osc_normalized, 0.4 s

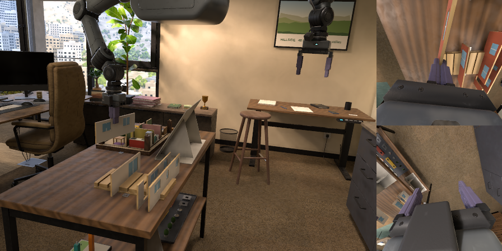R 367 -388 480, 0 0 -100, 0 -100 0, 94. L -9 325 224, 0 0 -100, 10 -100 0, 5. Base. Camera -880 -625 544, 81 53 -25, 55 -83 5

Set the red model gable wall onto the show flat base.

[0.000, 0.000, 0.000, 0.000, 0.000, 0.000, -1.00, 0.005, 0.016, -0.026, 0.000, 0.000, 0.000, 1.00, 0.000, 0.000, 0.000]
